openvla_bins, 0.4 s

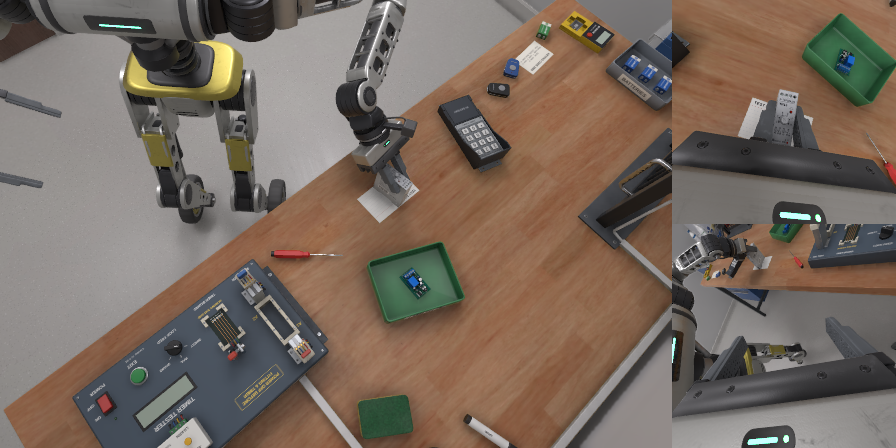R -484 -126 700, 78 21 59, -26 97 0, 110. L 134 -88 899, 46 69 55, -66 68 -30, 23. Camera 876, 5 -36 -93

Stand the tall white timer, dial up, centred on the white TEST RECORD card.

128 128 128 128 128 128 255 128 128 128 128 128 128 160
